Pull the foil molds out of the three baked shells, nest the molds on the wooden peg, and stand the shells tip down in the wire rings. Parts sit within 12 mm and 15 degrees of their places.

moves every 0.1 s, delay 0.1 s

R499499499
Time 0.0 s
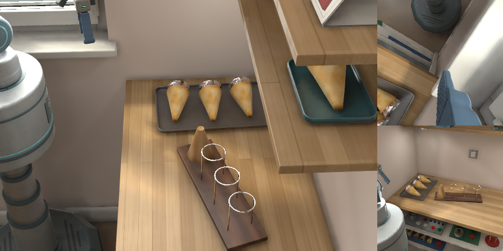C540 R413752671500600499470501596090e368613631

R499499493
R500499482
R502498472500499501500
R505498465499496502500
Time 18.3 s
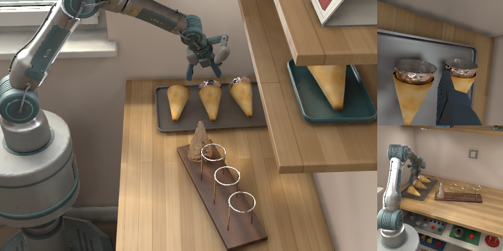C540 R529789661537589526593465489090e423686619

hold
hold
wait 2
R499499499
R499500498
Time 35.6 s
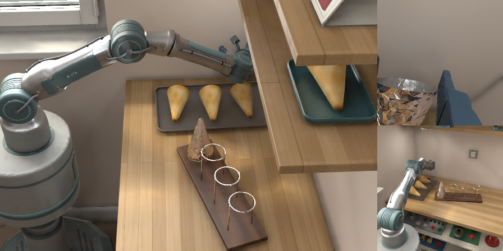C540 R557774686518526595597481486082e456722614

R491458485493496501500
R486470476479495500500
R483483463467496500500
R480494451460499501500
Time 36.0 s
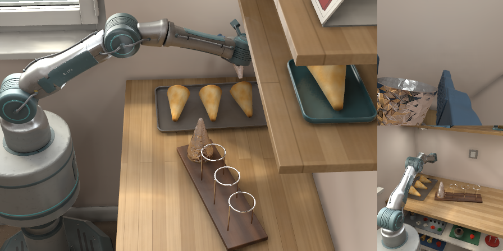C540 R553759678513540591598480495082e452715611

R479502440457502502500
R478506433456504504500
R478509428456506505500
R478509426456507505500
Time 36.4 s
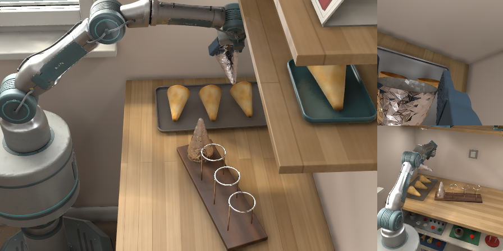C540 R545759653512584552599484503082e443702610

R478507425455509506500
R478505425454510506500
R478504425452510505500
R477501427450510504500
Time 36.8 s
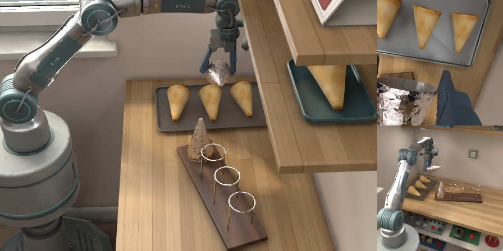C540 R537762622508599492600492498082e437696612

R478499432449509504500
R479499438450507504500
R482504447452504503500
R484509456456501503500
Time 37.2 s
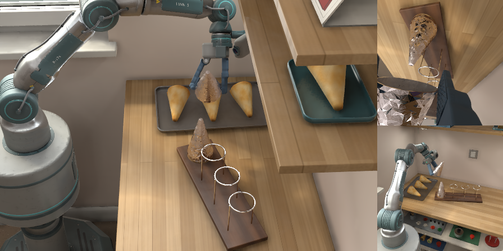C540 R528762595500572431599493492082e436696618

R488521468467499503500
R491532477479499502500
R493539484490499501500
R493542489496499501500
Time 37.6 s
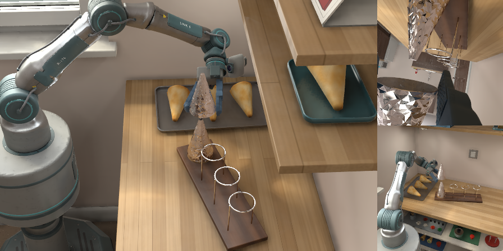C540 R524772583499539408600493497082e441702621

R494543493
R496541496
R498535498
R498528499
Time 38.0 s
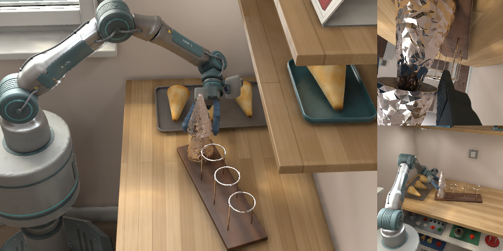C540 R523789580500537407600494497082e446708622

R498516500
hold
hold
R499498500
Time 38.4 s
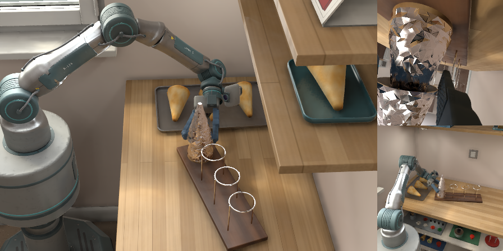C540 R522796580500537407600494497082e449712622

R499500500
R499509501
R499519502
R500520502
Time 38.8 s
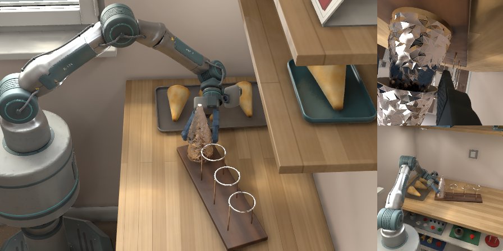C540 R522798580500538407600494497082e449713622

R500514501
R499506500
R498501500
hold
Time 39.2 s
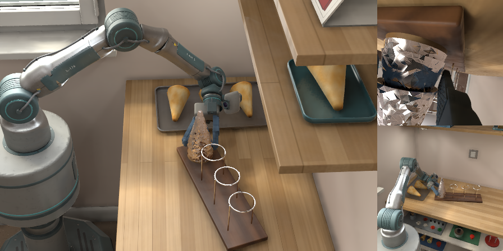C540 R523804580500537407600494497082e452717623

hold
R499499500500500499508
hold
hold
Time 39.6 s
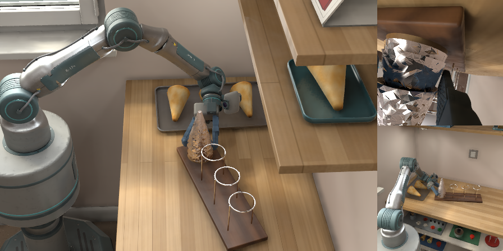C540 R522804580500538407600493497087e451717623

hold
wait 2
R500495505
R501491510
R501485517
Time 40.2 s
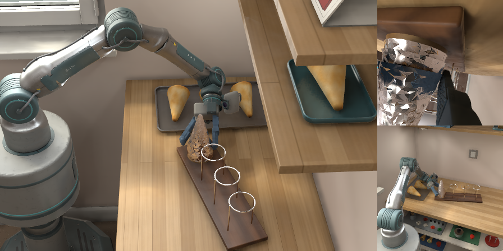C540 R523803581500538407600493497090e451717624

R500481522502500500500
R498478530508499498500
R494478536516499495500
R487483545526498491500
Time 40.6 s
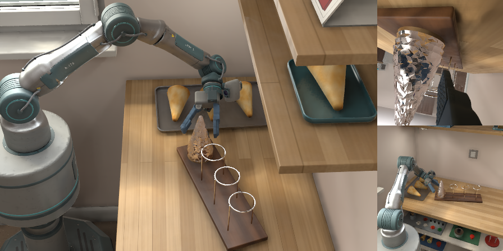C540 R523797590501542409600492498090e448713627

R481489554534498488500
R474494561539498487500
R471497565541500487500
R469498566540502488500
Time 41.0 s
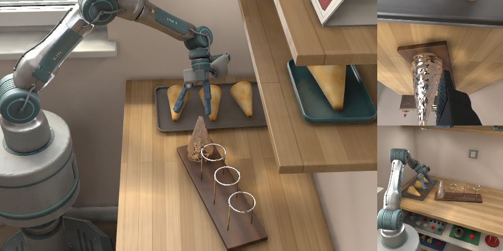C540 R516792611512575435598479494090e431693626

R470497566539504488500
R471496561536505489500
R474494554532506490500
R479494543525506492500
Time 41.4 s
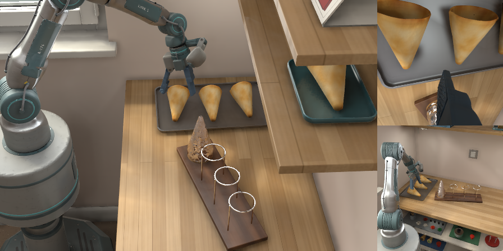C540 R504791638526595480592469475090e411679621

R484495531518505494500
R491497517511502497500
hold
R499499500501500501500
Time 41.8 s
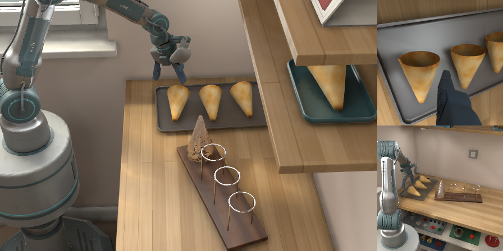C540 R497789652535594503587469461090e402675618

hold
hold
hold
hold
R499500499
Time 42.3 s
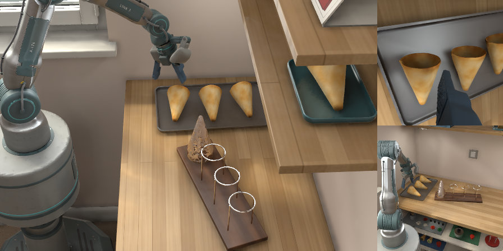C540 R497789652534594504587471461090e402675618

R500500498
hold
hold
hold
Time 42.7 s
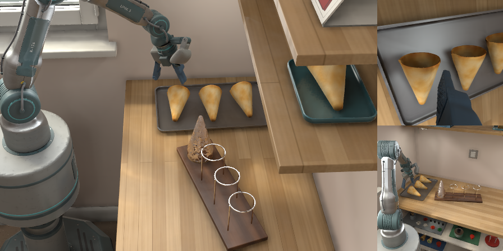C540 R498790652534594504587471461090e403675618

R503508500500501499500
R507519500
R509527501500501499500
R510528501
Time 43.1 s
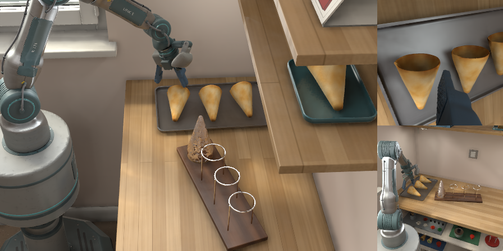C540 R500795652534594504587470460090e406676619

R507525501
R505519501
R500510501
R497503501
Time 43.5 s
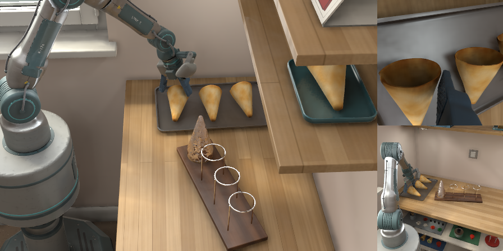C540 R503805652535594504586470459090e413680622

hold
R498498500
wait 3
R499498499500500500493
hold
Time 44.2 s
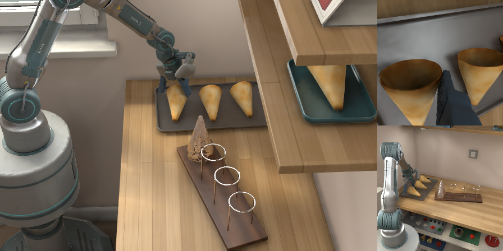C540 R502805653535594504586469460090e413680622

hold
R499499500
hold
hold
hold
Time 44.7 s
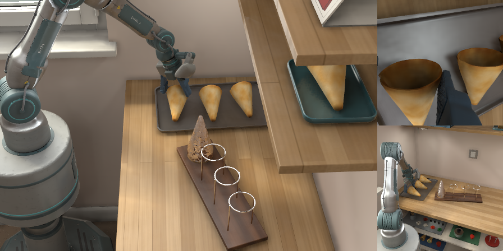C540 R502805653535594504586470460083e413680622

hold
R499499499501500500497
hold
R500499499500500500500
hold
R499499500
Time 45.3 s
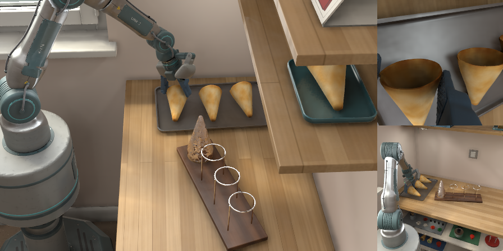C540 R502805653535594504586470459080e413680622

hold
hold
hold
R499499500500500500503
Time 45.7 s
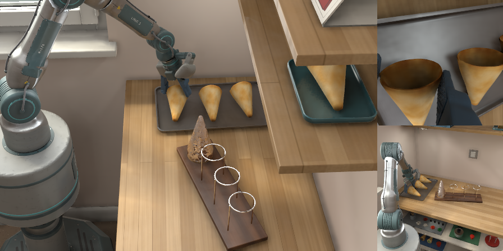C540 R502805653535594504586470459080e413680622

hold
hold
R500500499
R500501499
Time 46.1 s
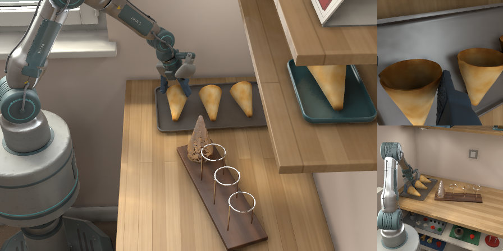C540 R502805653535594504586470459083e413680622

hold
hold
hold
R500499500500500500497
hold
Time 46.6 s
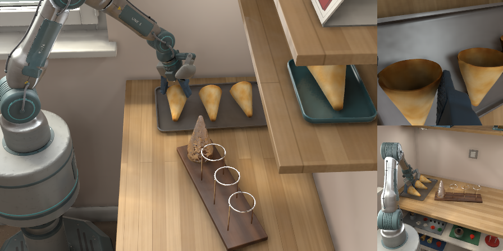C540 R502806653535594504586470459083e414681623

hold
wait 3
R499498499500500500503
hold
R499499500
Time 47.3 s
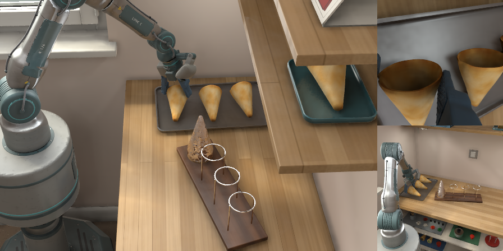C540 R502806653534594504586470459082e414681623

R500501500
hold
hold
R499499499
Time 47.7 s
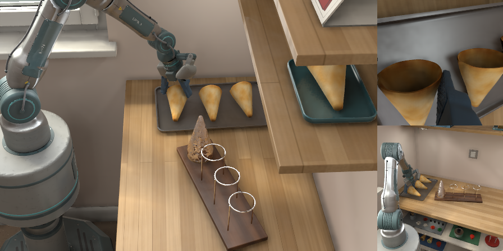C540 R503806653534594504586470459084e415681623

hold
hold
R499500500
hold
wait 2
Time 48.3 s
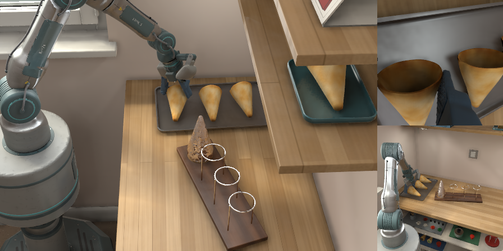C540 R503807653534594504586470460084e415681623

hold
R500499499500500499497
hold
R499499500
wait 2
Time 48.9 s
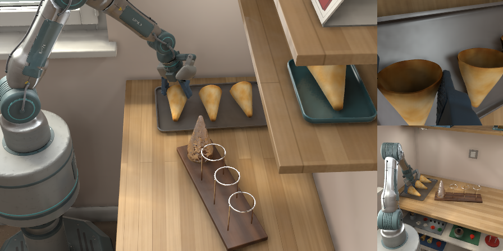C540 R503807653535594504586469460082e415681623

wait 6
R499497499501500500500
R499495500502500500500
R499494500505500500500
R499494500506500500500
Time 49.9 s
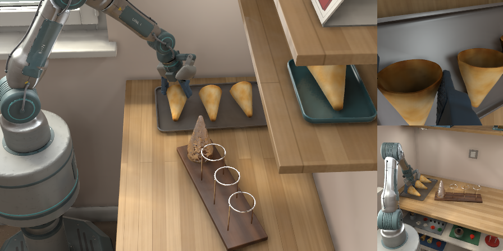C540 R503806653535593505586470459082e414681622

R499493500507500500500
R499492500508500500500
R499493500508500500500
R499493500507500501500
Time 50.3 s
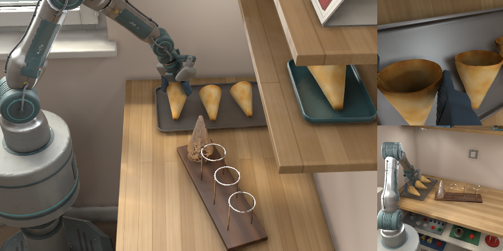C540 R503804653535593514586474456082e413680619

R499493501507499501500
R499492501508499500500
R499492501508499500500
R499492501509499501500
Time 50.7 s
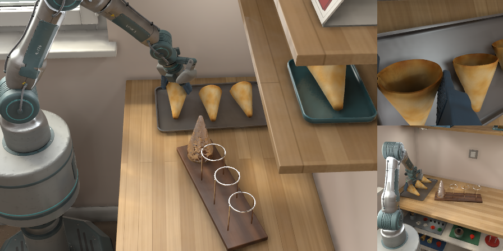C540 R502801653534591524587480454082e412679617

R499492502510499501500
R499491502511498501500
R499489504514497502500
R499488505517496503500
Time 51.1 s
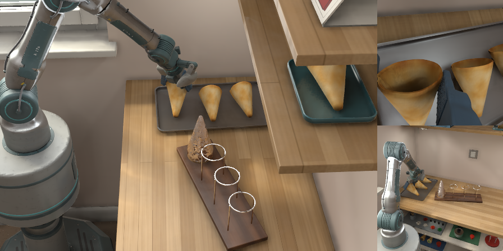C540 R502799654532587537587487453081e412678613

R500486507522493504500
R501484509526491505500
R501483511528488506500
R500483512528486505500
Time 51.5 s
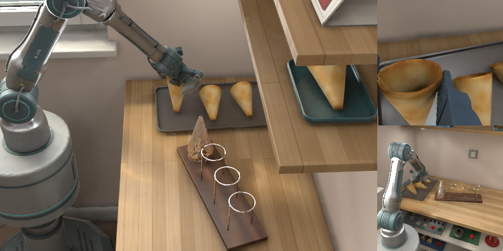C540 R503794657523574563591506460081e417681608

R502479508526487503500
R505474500522491500500
R511463486515502495500
R517453472508512492500
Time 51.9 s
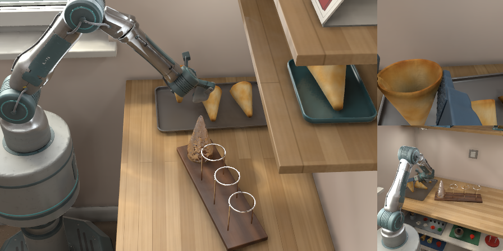C540 R504785660508547588596521480081e430689603

R521448461504519491500
R523452454503522491500
R524458449503523492500
R523461445504523493500
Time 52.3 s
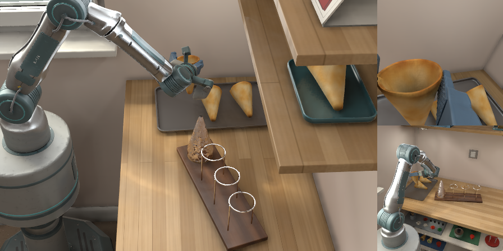C540 R513766645533537587591512460081e418681597

R521466441504523494500
R519469438504523495500
R516474436504523495500
R514477434505523496500
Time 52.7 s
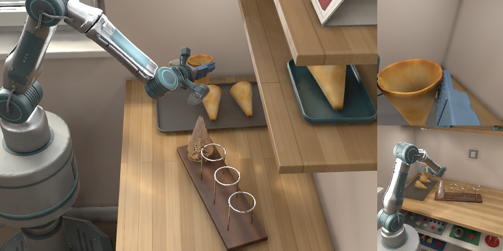C540 R522752621562529573574508433081e408676592

R510483432505522497500
R508487430506522498500
R504494429506522499500
R501501429507522499500
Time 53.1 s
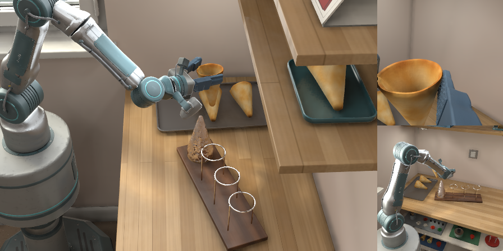C540 R527745592583521551550510414081e402674588

R498508431508522500500
R496516434508520501500
R496523443506516502500
R498530454505511501500
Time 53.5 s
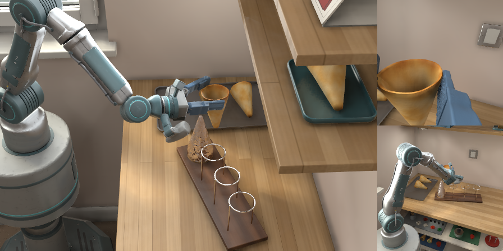C540 R527748563595517527523520405081e402675582

R500537469503506501500
R501540482
R500535492
R500527498
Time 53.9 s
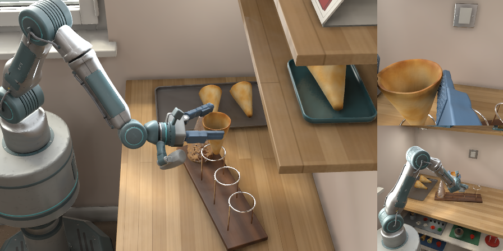C540 R527762549597517518513525404081e410681573

R499515501
hold
hold
hold
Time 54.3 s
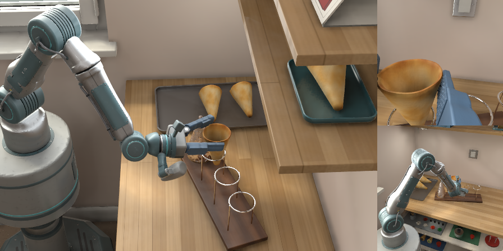C540 R527770548597517518513525404081e414685570

hold
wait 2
R499497502
hold
R498498502
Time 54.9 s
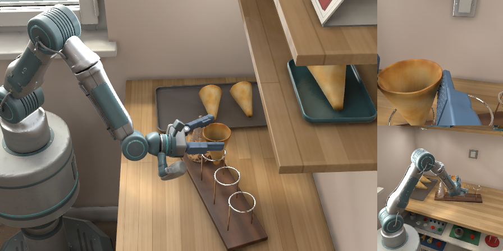C540 R528770548597517518513525404081e414684570

hold
hold
hold
R497507501
R494515501
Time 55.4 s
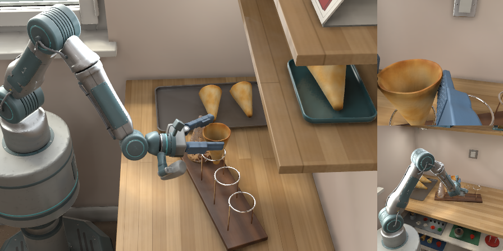C540 R527770548597517518513525404081e414684570

R494520501
R496518501
R498513501
R498508501
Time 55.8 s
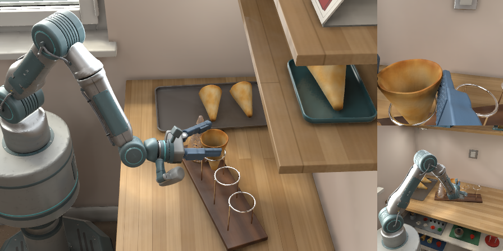C540 R526777549597517518513525404081e417688568

R498503501
R498501501500501500500
hold
hold
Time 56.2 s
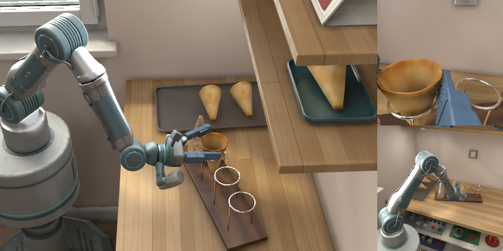C540 R526780549597517517513525404081e419689567

R499498500
R499498500500500500509
hold
hold
hold
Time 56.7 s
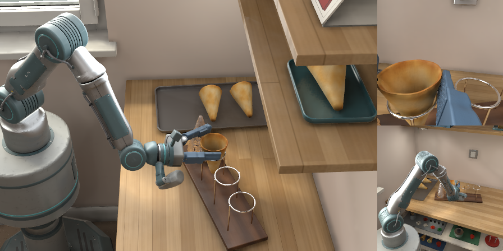C540 R526780549597517517512525404088e419689567

hold
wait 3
R498497498
R497495495
R494488493
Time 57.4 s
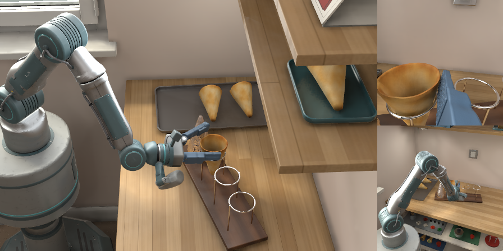C540 R525780548597517517512525404090e419689567

R491481492
R488474491
R489470495499498501500
R494469514497494507500
